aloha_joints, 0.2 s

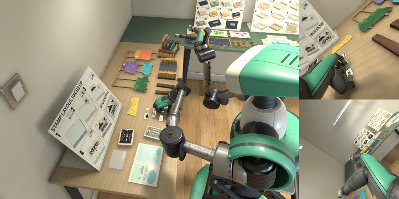R joints 48 13 -7 139 -53 -99 106, 491 -367 387, 94 -34 -1, -34 -94 -2, 96, tips 15 -12 123, 23 106 124, 6 106 125, -10 40 66, -21 39 60. L joints 87 -4 -89 81 37 -95 98, 515 -146 -4, -3 -1 -100, -97 -25 3, 9, tips 17 -30 107, 18 -63 107, 6 -44 66, -9 -40 59, -21 -41 53. Torso joints 144. Base. Camera 262 630 878, 28 -66 -70, -92 -39 0
[1.527, -0.077, -1.547, 1.413, 0.651, -1.661, 1.716, 0.09, 0.017, -0.030, 0.107, 0.018, -0.063, 0.107, 0.006, -0.044, 0.066, -0.009, -0.040, 0.059, -0.021, -0.041, 0.053, 0.844, 0.225, -0.125, 2.426, -0.929, -1.721, 1.849, 1.00, 0.015, -0.012, 0.123, 0.023, 0.106, 0.124, 0.006, 0.106, 0.125, -0.010, 0.040, 0.066, -0.021, 0.039, 0.060, 0.144, 0.000, 0.000, 0.000]

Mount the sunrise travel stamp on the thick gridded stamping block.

[1.533, -0.075, -1.496, 1.340, 0.791, -1.628, 1.637, 0.00, 0.018, -0.038, 0.103, 0.020, -0.055, 0.104, 0.006, -0.044, 0.063, -0.009, -0.041, 0.057, -0.021, -0.041, 0.051, 0.846, 0.225, -0.123, 2.423, -0.927, -1.719, 1.849, 1.00, 0.015, -0.012, 0.123, 0.023, 0.106, 0.124, 0.006, 0.106, 0.125, -0.010, 0.040, 0.066, -0.021, 0.040, 0.061, 0.144, 0.000, 0.000, 0.000]
